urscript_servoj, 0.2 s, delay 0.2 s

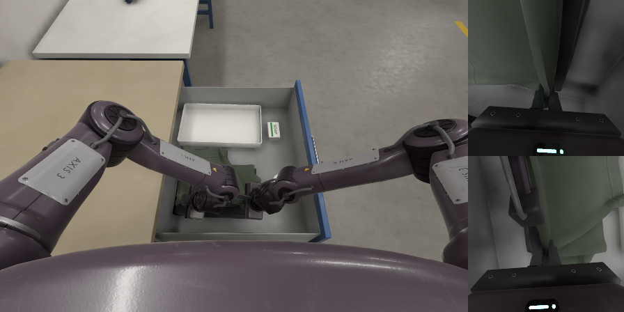R joints 64 28 -125 96 -19 -30 54, 368 -33 65, 23 30 -93, 97 -7 22, 9. L joints 68 2 -135 80 -73 -31 90, 371 165 65, 24 50 -84, -97 11 -21, 8. Torso joints 818. Base. Head 0 60. Camera 122 -1 831, 49 0 -87, 0 -100 0
servoj([1.1195, 0.4847, -2.1732, 1.6777, -0.3380, -0.5174, 0.9406]) # right
rq_move(234) # right
servoj([1.1885, 0.0272, -2.3604, 1.3902, -1.2823, -0.5358, 1.5748]) # left
rq_move(236) # left
set_torso([0.818])
set_base([0.000, 0.000, 0.0000])
set_head([0.0001, 1.0493])

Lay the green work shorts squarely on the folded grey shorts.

servoj([1.1148, 0.4900, -2.1811, 1.6749, -0.3152, -0.5135, 0.9242]) # right
rq_move(180) # right
servoj([1.1772, 0.0212, -2.3669, 1.3785, -1.2821, -0.5409, 1.5774]) # left
rq_move(180) # left
set_base([0.000, 0.000, -0.0002])
set_head([-0.0017, 1.0500])
